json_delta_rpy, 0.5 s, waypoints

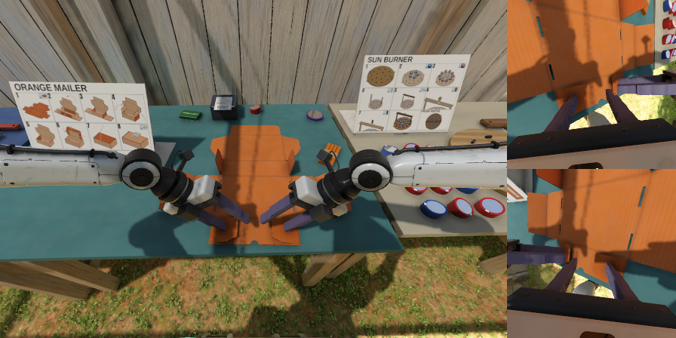R 375 -62 42, 1 57 -82, -1 -82 -57, 69. L 376 54 43, 0 -57 -82, -1 -82 57, 70. Base. Head 0 48. Camera 147 0 507, 67 0 -74, 0 -100 0

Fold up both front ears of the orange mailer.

{"right": {"position": {"x": -0.5, "y": -3.0, "z": 56.8}, "rotation": {"roll": -10.8, "pitch": -0.1, "yaw": 2.0}, "grip": 0.78}, "left": {"position": {"x": 2.7, "y": 3.7, "z": 56.3}, "rotation": {"roll": 10.7, "pitch": -0.7, "yaw": -2.0}, "grip": 0.55}, "head": {"pan": -0.1, "tilt": -0.1}}
